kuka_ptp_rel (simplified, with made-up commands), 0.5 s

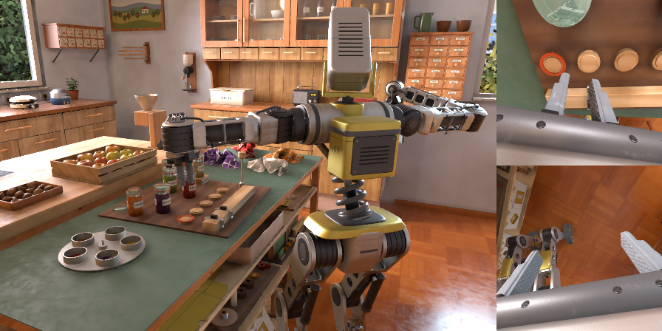R joints 9 87 10 128 -80 107 -140, 295 -360 228, 0 0 -100, 0 -100 0, 110. L joints 99 102 -101 112 94 -95 47, 269 470 132, -12 -9 -99, 61 -79 0, 28. Torso joints 404. Base. Camera -998 619 555, 92 -27 -28, -28 -96 1

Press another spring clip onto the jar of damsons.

R: PTP_REL {A1 -0.06, A2 -0.16, A3 -0.01, A4 0.04, A5 -0.16, A6 0.05, A7 0.01}
L: PTP_REL {A1 -2.76, A2 3.54, A3 -6.41, A4 13.94, A5 6.09, A6 7.08, A7 22.89}
